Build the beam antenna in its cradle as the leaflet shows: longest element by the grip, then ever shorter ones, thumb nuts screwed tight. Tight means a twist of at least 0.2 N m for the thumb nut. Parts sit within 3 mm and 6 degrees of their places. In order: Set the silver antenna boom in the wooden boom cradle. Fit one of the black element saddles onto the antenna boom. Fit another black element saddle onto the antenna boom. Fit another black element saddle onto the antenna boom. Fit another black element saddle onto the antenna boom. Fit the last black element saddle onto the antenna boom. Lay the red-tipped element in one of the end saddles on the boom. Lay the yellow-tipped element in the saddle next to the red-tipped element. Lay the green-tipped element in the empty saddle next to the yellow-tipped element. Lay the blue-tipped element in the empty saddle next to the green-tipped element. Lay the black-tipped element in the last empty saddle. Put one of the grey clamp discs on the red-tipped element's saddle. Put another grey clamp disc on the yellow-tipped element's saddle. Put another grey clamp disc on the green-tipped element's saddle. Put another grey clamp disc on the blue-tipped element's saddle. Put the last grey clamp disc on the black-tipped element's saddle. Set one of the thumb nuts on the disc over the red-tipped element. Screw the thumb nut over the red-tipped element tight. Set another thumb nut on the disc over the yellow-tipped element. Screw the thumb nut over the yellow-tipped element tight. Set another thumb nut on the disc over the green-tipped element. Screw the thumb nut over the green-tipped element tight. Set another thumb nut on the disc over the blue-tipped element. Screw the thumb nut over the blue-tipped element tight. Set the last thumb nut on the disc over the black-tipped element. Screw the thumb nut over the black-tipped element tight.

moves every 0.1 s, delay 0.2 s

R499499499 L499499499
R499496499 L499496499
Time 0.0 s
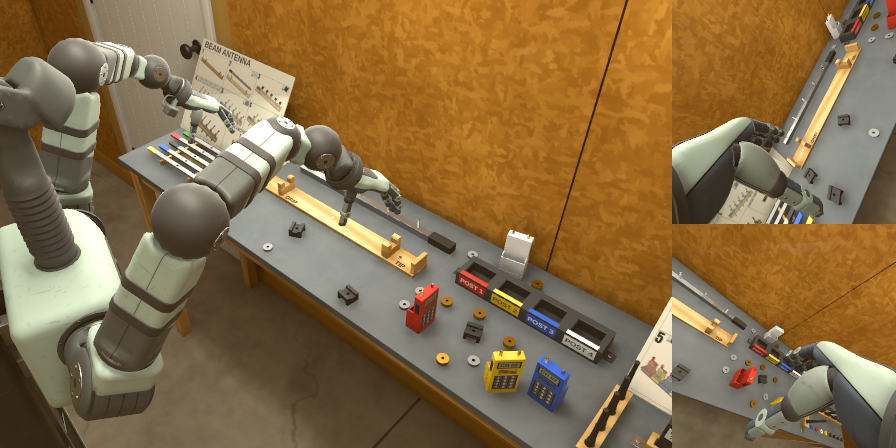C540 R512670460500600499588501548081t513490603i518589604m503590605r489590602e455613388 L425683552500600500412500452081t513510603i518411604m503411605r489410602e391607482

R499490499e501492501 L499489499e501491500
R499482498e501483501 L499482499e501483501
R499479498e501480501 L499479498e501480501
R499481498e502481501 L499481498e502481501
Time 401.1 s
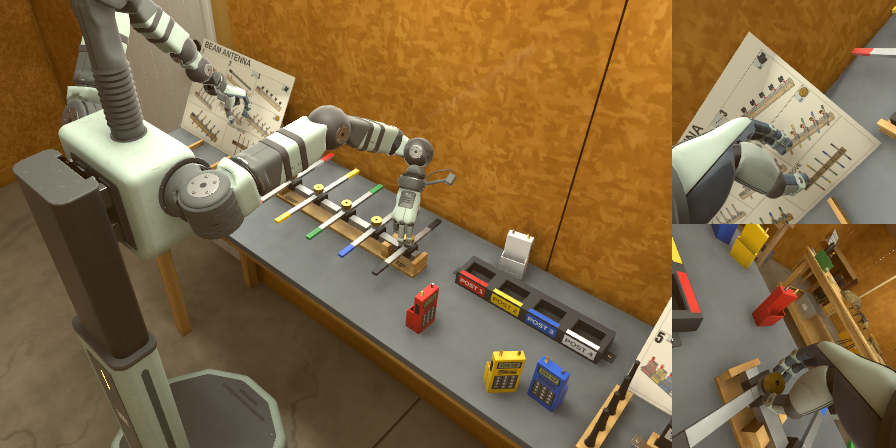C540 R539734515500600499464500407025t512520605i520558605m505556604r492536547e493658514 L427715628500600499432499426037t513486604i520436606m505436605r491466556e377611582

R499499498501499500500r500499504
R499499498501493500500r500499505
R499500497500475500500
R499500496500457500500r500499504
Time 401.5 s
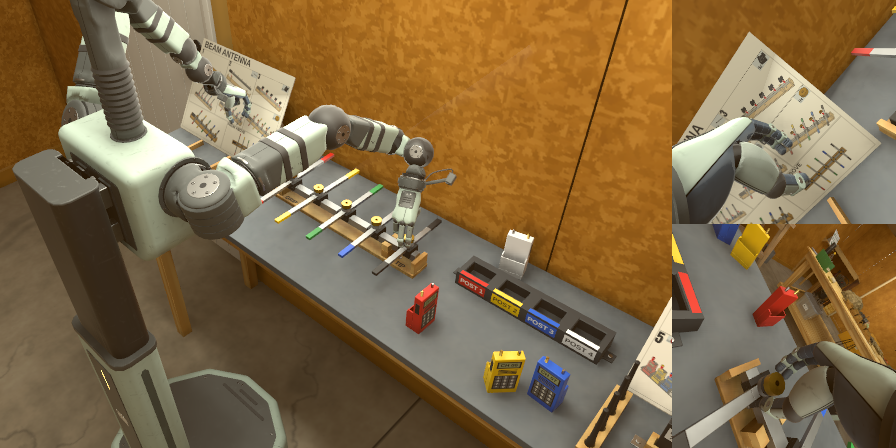C540 R539734515500600500468500405036t512515605i520563605m505563605r492534552e493656514 L427715628500600500432499426037t513486604i520436606m505436605r491466556e377611582

R499498498500447500500e498456485
R499498499500443499500r500500501
R499499498500443499500
R500499499501443499500
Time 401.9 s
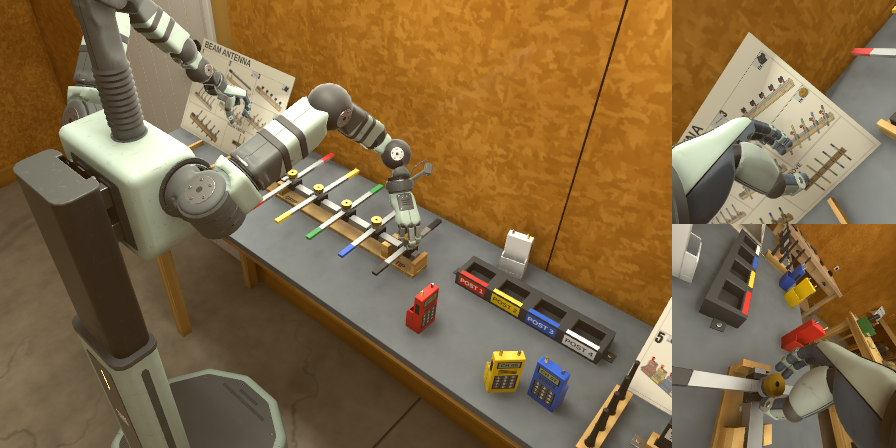C540 R539734514499600500553500415036t512515605i520564605m505563605r492534556e493638507 L427715628500600500432499426037t513486604i520436606m505436605r491466556e377611582

R501500499501444499500
R501500499500444499500
R501499499500447499500
R501499499501450499500
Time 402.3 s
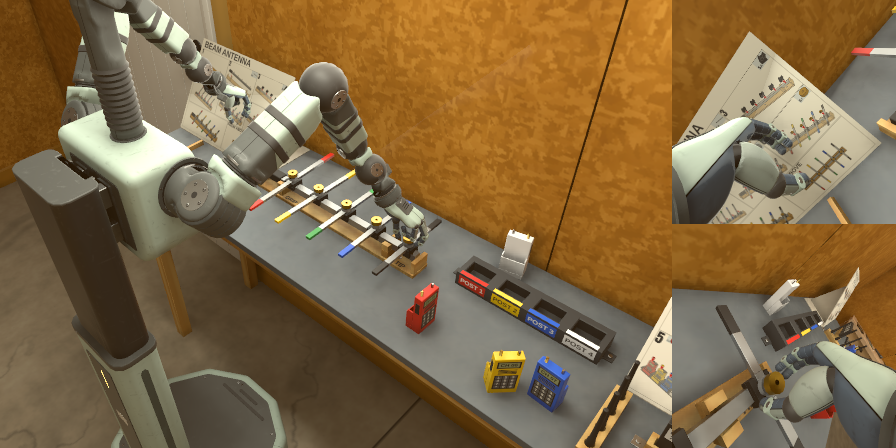C540 R539734514499600499599501484036t512515605i520564605m505563605r492534555e493626497 L427715628500600499432499426037t513486604i520436606m505436605r491466556e377611582

R502499498501452499500
R502499498500454499500
R502499499500454500500
R502499500500451500500
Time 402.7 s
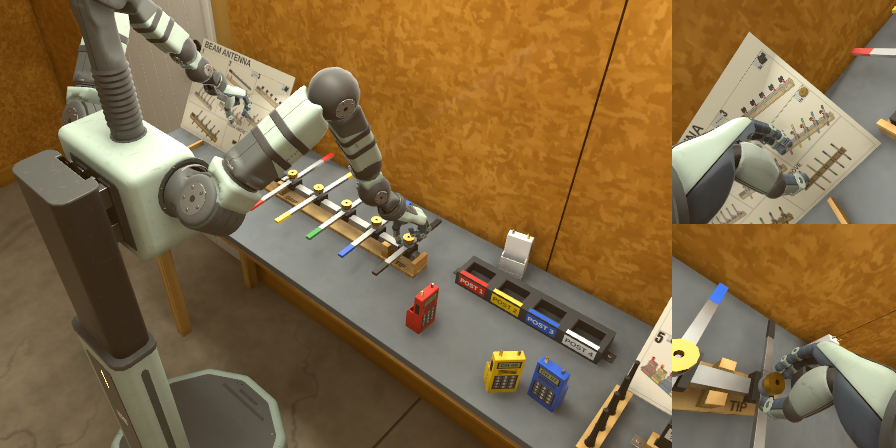C540 R539734514500600500589500546036t512515605i520564605m505563605r492534555e498622478 L427715628500600500432499426037t513486604i520436606m505436605r491466556e377611582

R501499500500447499500
R500499500500444499500
R500500500500443500500
R499500500500442500500
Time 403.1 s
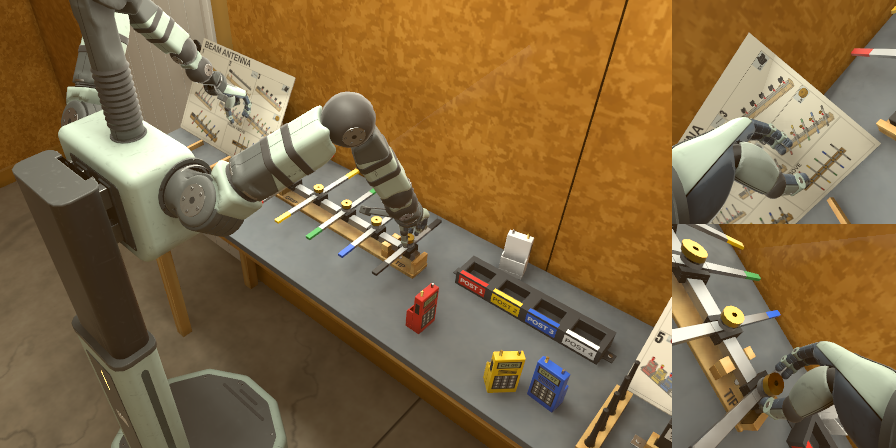C540 R540734515500600500530500596036t512515605i520564605m505563605r492534555e504628467 L427715628500600500432499426037t513486604i520436606m505436605r491466556e377611582

R498500500500442500500
R497500499499443500500
R497500499499443499500
R497499499500444500500
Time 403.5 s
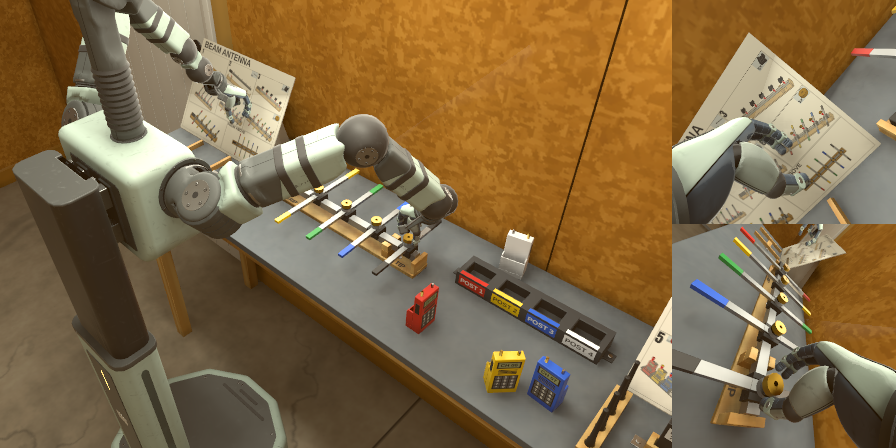C540 R539734516500600500435500576036t512515605i520564605m505563605r492534555e510642472 L427715628500600500432499426037t513486604i520436606m505436605r491466556e377611582

R497499498499444500500e506544517
R498500497499444499500
R497499499500444499500t501502500i500498500m500498500
R497499499499444500500t501506500i500495500m500495500
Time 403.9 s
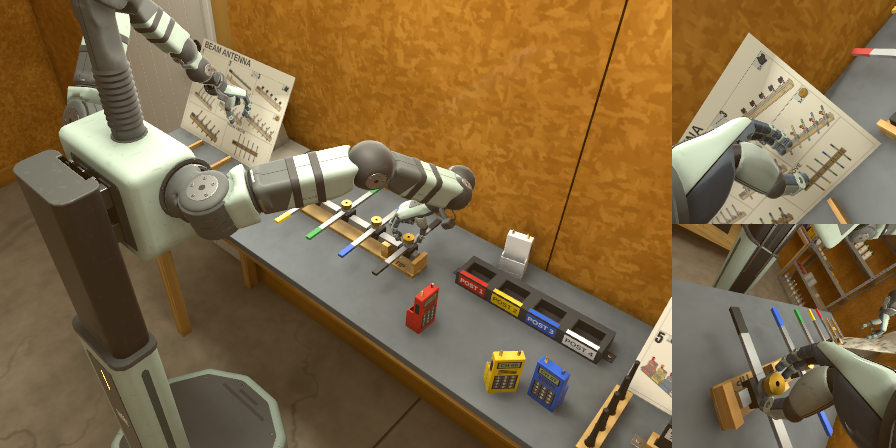C540 R539734515500600501400500499036t512515605i520564605m505563605r492534555e512659480 L427715628499600500432499426037t513486604i520436606m505436605r491466556e377611582

R497499500499447500500i500495500m500495500e489507532
R497499500499465500500t500505500i500495500m500495500
R497498499499487499500t500505500i500495500m500495500
Rt500505500i500496500
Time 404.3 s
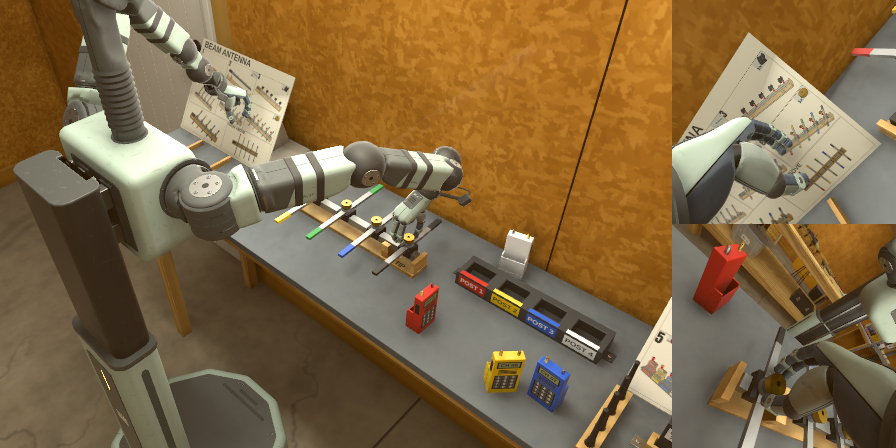C540 R539734516499600500420500440025t513520605i520558605m505557605r492534555e509664492 L427715628500600499432499426037t513486604i520436606m505436605r491466556e376611582

R499499498t500507498i500497499m500497499r500500499
R499499498500503500500t501515495i499494498m500495497r500500497
R498500499500522500500t502515495m500495497
R498500500500545500500t502515496i499493498m500495498
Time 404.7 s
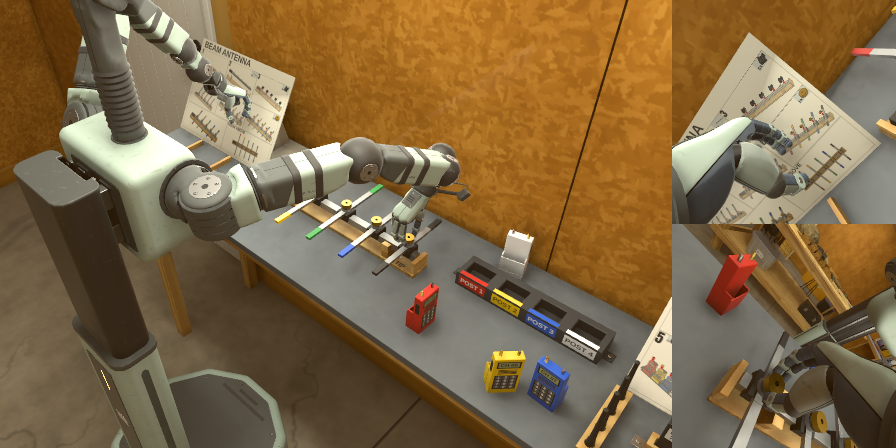C540 R539734516500600500417500444019t512523604i520555605m505554604r492534554e509663492 L427715628500600500432499426037t513486604i520436606m505436605r491466556e376611582

R498500499501556501500t503516495i499492497m500495498r500500498
R498499498501557500500t503517495m500494498r500500498
R499499499500557500500t504518495i498491498m500493498r500500498
R499499500500557501500r500500498
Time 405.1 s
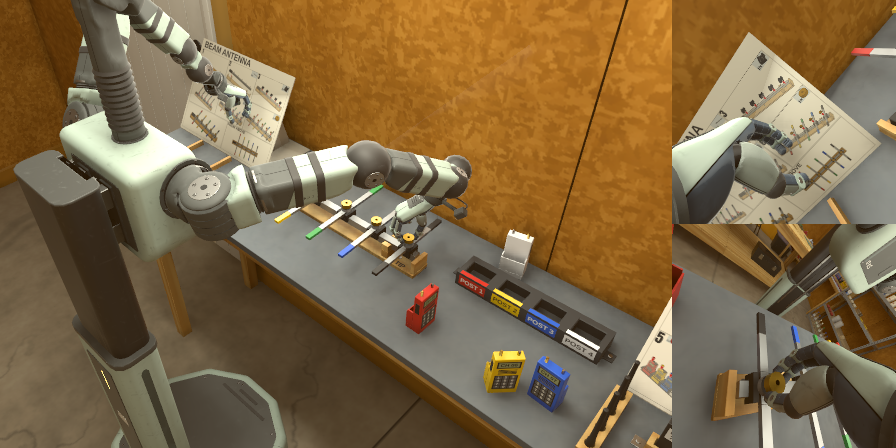C540 R539735516500600500403500523018t511524604i520555604m505553604r492534551e512657481 L427715628500600500432499426037t513486604i520436606m505436605r491466556e376611582

R499499499501558501500
R499499499501557500500t504516495m499495498r500501498
R500499499500557500500t504514496i499493498m499496499r500501498e491466475
R500499499500558501500t504512497i499494498m500497499
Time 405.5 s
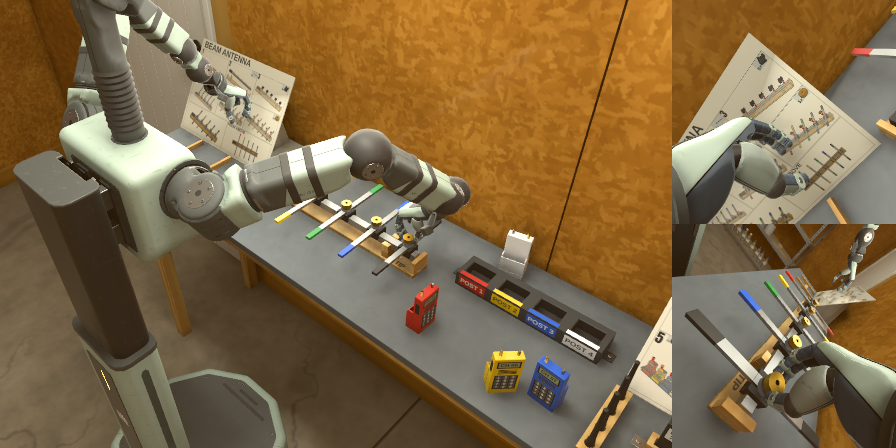C540 R539735516500600500445500584018t512524604i520555605m505553604r492534549e510642469 L427715628500600500432499426037t513486604i520436606m505436605r491466556e376611582

R500499499500557500500t503510497i500495498r500501499
R500499499500556500500i499494498m500498499r500501499
R499499499500556500500t502509498
R499499499500556500500t502511497m500497499r500501499
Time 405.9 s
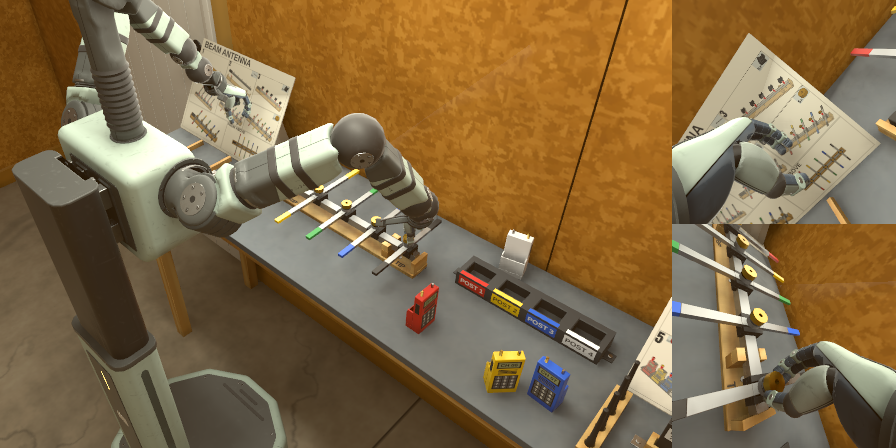C540 R540735515499600500540501592018t513523604i520555605m505553604r492536547e506630461 L427715628500600500432499426037t513486604i520436606m505436605r491466556e377611582

R499499499500552500500t502513497i499492498m500496499
R499499499500547500500
R499500500500546500500t502514496
R499500500500547500500t502513496
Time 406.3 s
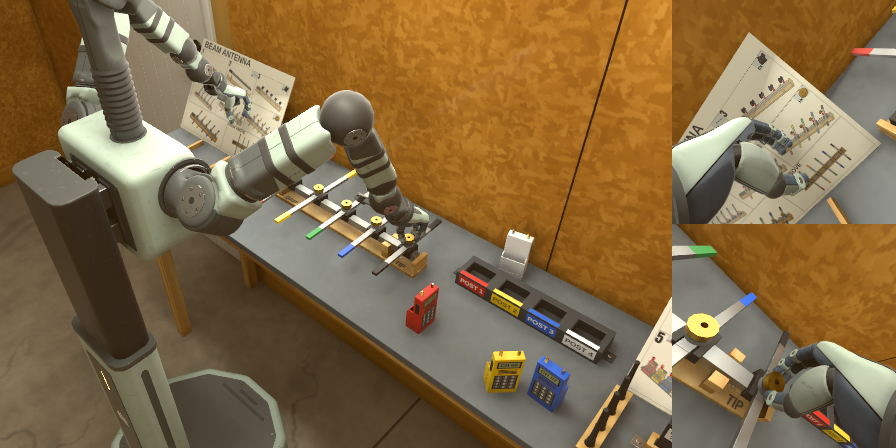C540 R539735514499600500589501545018t513523604i520555605m505553605r492536547e501624473 L427715628500600500432499426037t513486604i520436606m505436605r491466556e377611582

R499500500500548500500
R499500500500552500500t503511497i499493498m500497499
R499500499500556501500
R498501499500557501500t503511498i499494499
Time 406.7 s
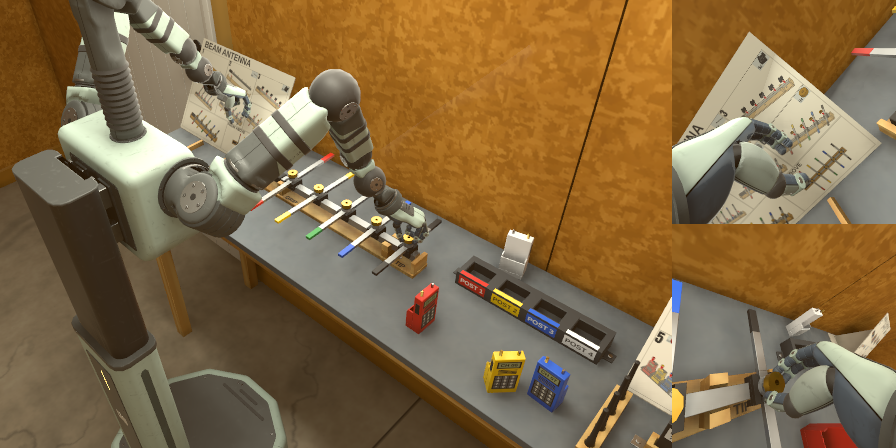C540 R539734514500600500596500474018t512523604i520555605m505553605r492536547e496627493 L427715628500600500432499426037t513486604i520436606m505436605r491466556e377611582

R498501499499557501500t503510498
R499501499499558501500
R498501499500557501500i499495499m500498500
R498501499500553501500t503509498i499496499m500499500e495544525
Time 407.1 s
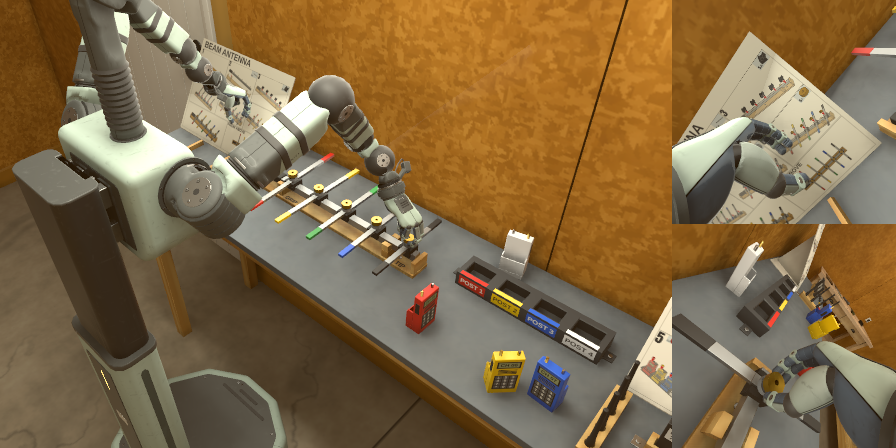C540 R539734515500600500542500409018t512522605i520554605m505552605r492536547e495640505 L427715628500600500432499426037t513486604i520436606m505436605r491466556e377611582

R499502499501548501500t503507498i499497499m499500500
R499501500501537501500t501504499i500499499m500500499e494538516
R500501499501522501500t500501500i501500500m501500500
R500500498501511501500t500499500i500500501m501500500
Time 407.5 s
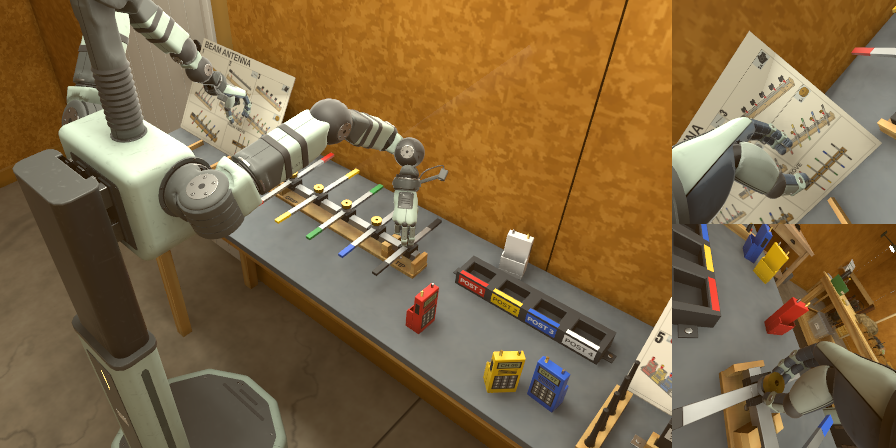C540 R539734515500600500469500405020t512522604i520555605m505553605r492536547e494656514 L427715628500600500432499426037t513486604i520436606m505436605r491466556e377611582

Ri500501500m500501500
Rt501499500
Rt501499500i500502500m500501500
Rt501495500i500505500m500506500
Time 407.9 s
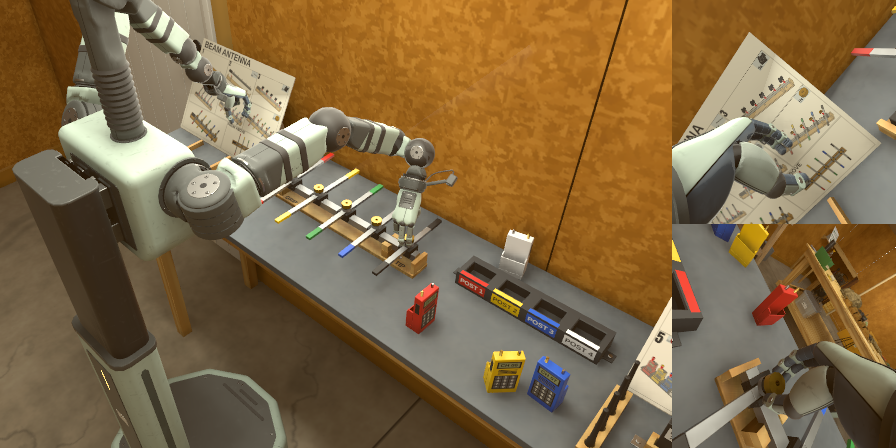C540 R539735515500600500463500407023t512520605i521556605m505555605r492536547e493659514 L427715628500600500432499426037t513486604i520436606m505436605r491466556e377611582

Rt501493500i500507500m500511500r500499504
R498500498500499500500t500495500m500508500
R498499498499493500500t500498500i499503500r500499504
R499499497499476500500r500499504e498478497
R499499498500460499500r500499504
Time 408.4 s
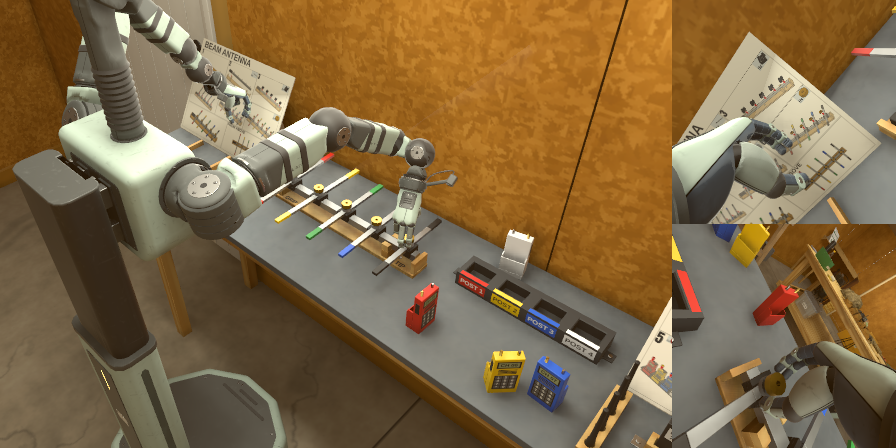C540 R539735515500600500465500406036t513514605i521563605m506564605r492535550e493658514 L427715628500600500432499426037t513486604i520436606m505436605r491466556e377611582

R498498499501451499500r500499504
R499498499500446499500e494459487
R500499498500444499500
R500500498500443500500
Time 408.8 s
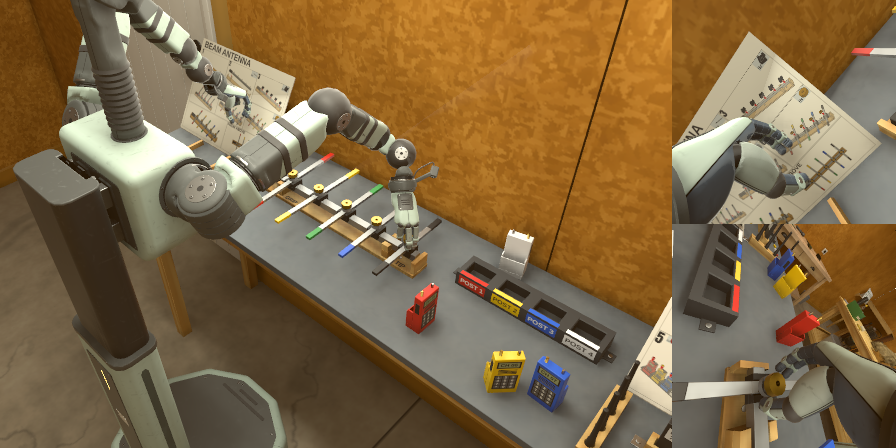C540 R539734514500600499538500407036t513514605i520563606m506564605r492534555e492639508 L427715628500600500432499426037t513486604i520436606m505436605r491466556e377611582

R501500499500443500500
R501499499501443500500
R501499499501446499500
R501499499501450499500
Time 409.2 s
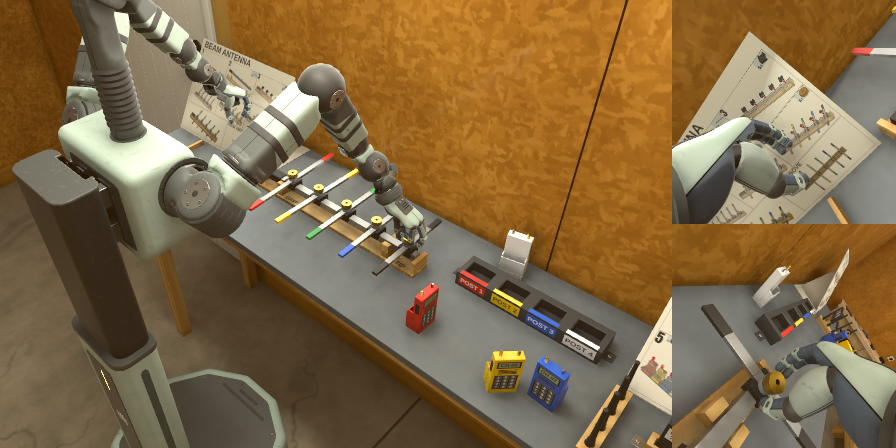C540 R539735514499600499596501470036t513514605i520563606m506564605r492534555e491626499 L427715628500600499432499426037t513486604i520436606m505436605r491466556e377611582

R501499499500453499500
R502499499500454499500
R502499499500454500500
R502499499500451500500
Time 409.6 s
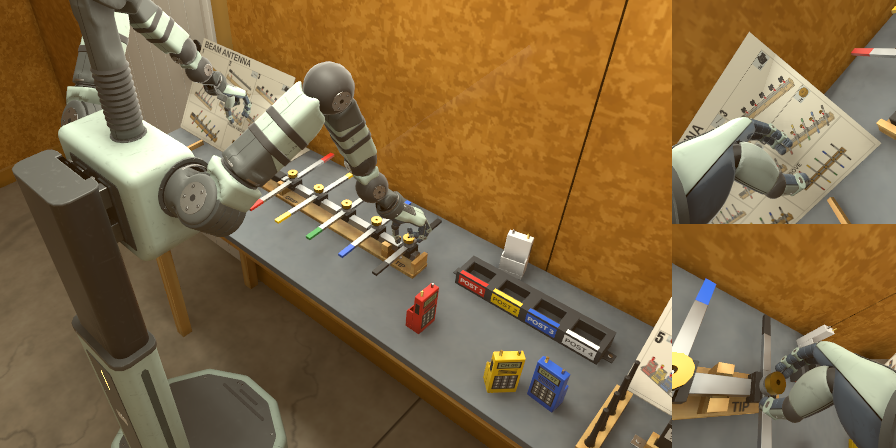C540 R539735515500600499590501543036t513514605i520563606m506564605r492534555e497622482 L427715628500600500432499426037t513486604i520436606m505436605r491466556e377611582

R501499499500447500500
R500500500500445500500e517521477
R500500500500443500500
R500500500500442500500
